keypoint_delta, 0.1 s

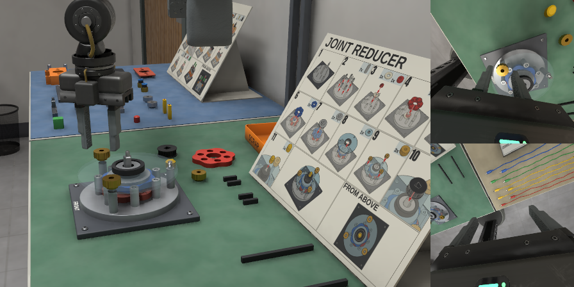R -12 28 307, 0 100 0, 16 0 -99, 110. L -196 303 842, 0 100 0, 97 0 -22, 41. Base. Camera 398, 0 34 94, 100 -1 0

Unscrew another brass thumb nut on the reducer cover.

R500500501 L500514500461500509539500491 B500500500
